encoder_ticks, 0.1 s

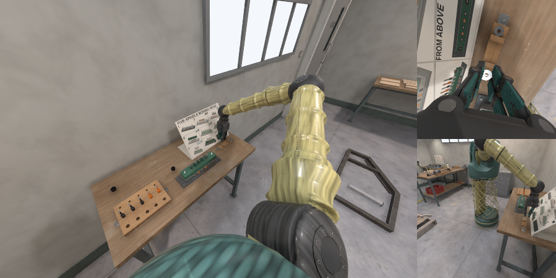R joints 128 66 18 87 -71 -56 -86, 673 -704 909, 1 0 -100, -100 -3 -1, 18. Torso joints 750. Base. Camera 114 -78 1609, 57 -50 -65, -66 -75 -1
3504,2801,2254,3038,1238,1416,1071,18,750,0,0,2048

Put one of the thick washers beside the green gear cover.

3553,2792,2235,3112,1213,1404,1146,0,748,0,0,2048
